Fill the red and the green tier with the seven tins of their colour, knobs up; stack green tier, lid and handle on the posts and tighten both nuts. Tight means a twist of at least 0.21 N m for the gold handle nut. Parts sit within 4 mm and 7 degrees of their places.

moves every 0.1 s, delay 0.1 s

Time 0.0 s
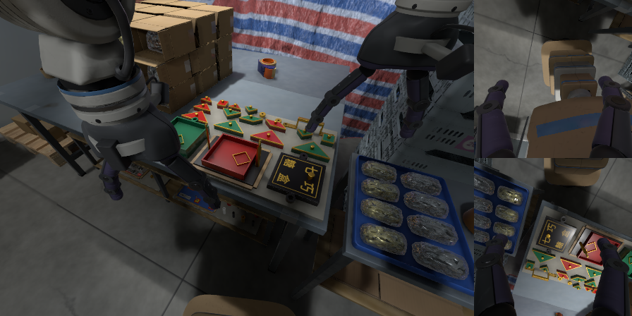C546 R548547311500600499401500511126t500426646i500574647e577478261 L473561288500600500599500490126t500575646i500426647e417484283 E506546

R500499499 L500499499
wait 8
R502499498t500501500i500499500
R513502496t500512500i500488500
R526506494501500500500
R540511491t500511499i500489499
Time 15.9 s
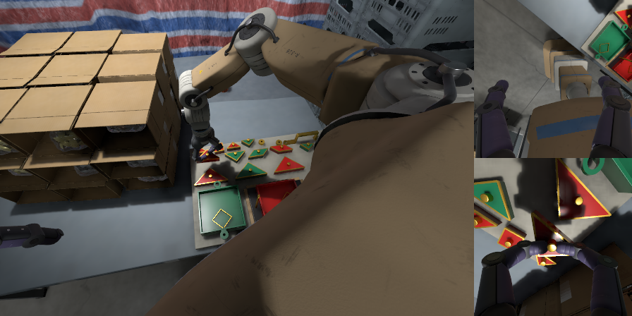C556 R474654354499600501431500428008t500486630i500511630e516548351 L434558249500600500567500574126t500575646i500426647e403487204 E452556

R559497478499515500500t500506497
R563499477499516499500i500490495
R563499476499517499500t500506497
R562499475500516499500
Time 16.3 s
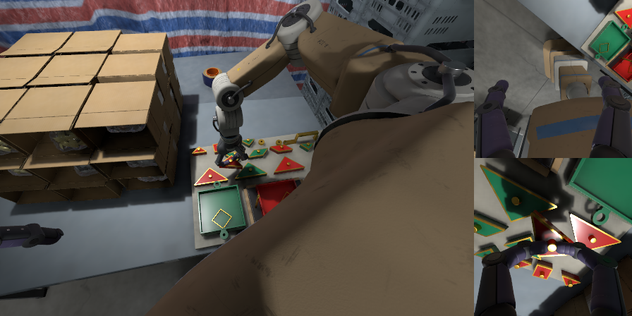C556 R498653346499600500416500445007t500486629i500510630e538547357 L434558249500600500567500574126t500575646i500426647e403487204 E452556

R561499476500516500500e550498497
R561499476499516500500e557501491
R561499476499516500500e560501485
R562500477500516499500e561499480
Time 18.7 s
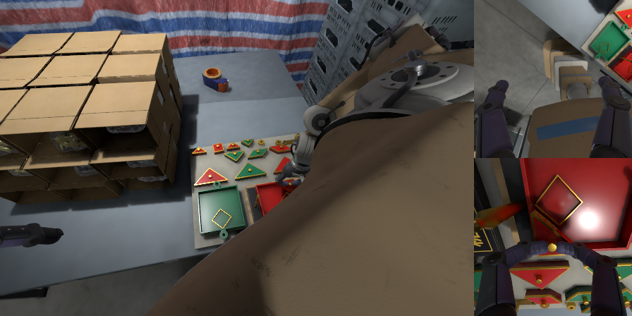C556 R549662327500600500400500492007t500486630i500510630e583549346 L433558249500600500567500574126t500575646i500426647e402488204 E452556

R500504499
R500504499
R500503499
hold
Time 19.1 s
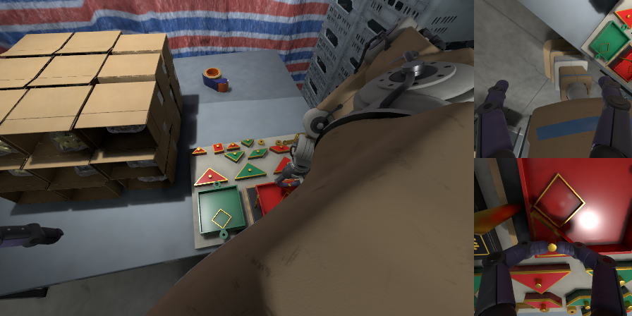C556 R549664328500600500400500492007t500486630i500510630e581551347 L433558249500600500567500574126t500575646i500426647e402488204 E452556

hold
R500499499
hold
Rt500505498i500492496
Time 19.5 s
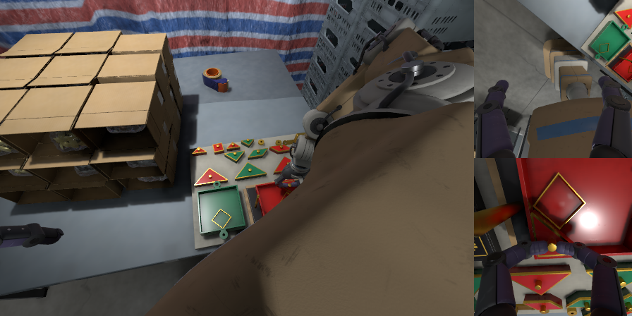C556 R549665328500600500400500492007t500486630i500510630e581551347 L433558249500600500567500574126t500575646i500426647e402488204 E452556

Rt500502499i500497498
Rt500499500i500501500
Rt500497500i500503500
Rt500495500i500505500
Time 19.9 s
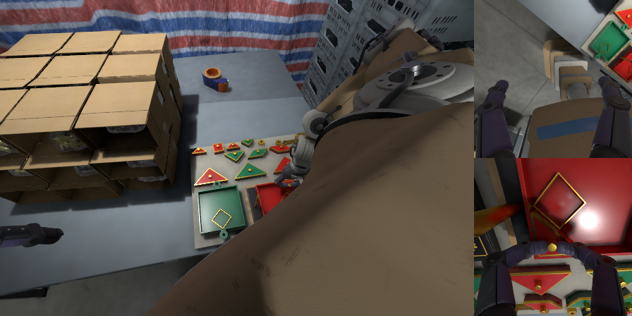C556 R549665328500600500400500492008t500486630i500511631e581551347 L433558249500600500567500574126t500575646i500426647e402488205 E452556

Rt500493500i500508500
Rt500496500
Rt500499500i500504500
hold
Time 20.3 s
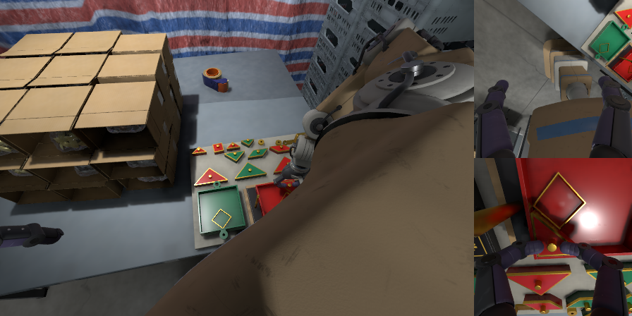C556 R549665328500600500400500492022t500479630i500518631e581551347 L433558249500600500567500574126t500575646i500426647e402488205 E452556

hold
R500497499
R501489500501497500500
R501480504501492500500
R503481519500481500500
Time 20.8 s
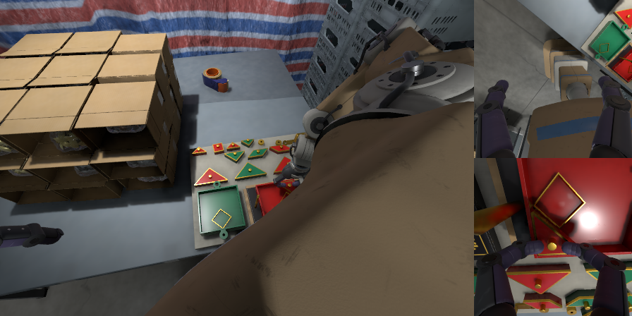C556 R549663328500600500400500491022t500480630i500519631e582550347 L433558249500600500567500574126t500575646i500426647e402488204 E452556

R506487536500470499500
R508495548500462499500
R508500551500459499500
R506508539500468500500
